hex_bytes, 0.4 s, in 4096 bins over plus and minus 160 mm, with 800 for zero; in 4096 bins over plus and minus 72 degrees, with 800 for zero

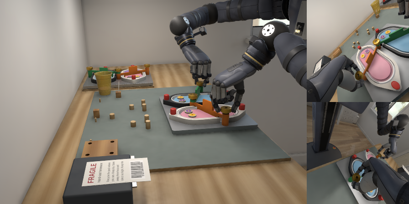R 164 286 1018, 0 100 0, 55 0 -83, 14, tips 15 27 125, 15 67 125, 6 44 74, -10 40 66, -21 39 59. L 192 286 748, 0 100 1, 100 0 -5, 14, tips 15 -27 125, 15 -68 125, 7 -44 74, -10 -40 66, -21 -39 60. Base. Camera 360, -1 33 94, 100 3 0

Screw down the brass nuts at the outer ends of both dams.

7FE8027FE7FC7FA80EFFF8088587E98077C17F28007FF7F27FF8007F27FC8017EF7FE8037FF8077FD818FFF80477E7D980E8757E68018017D78018007D78067FF7DA800800800
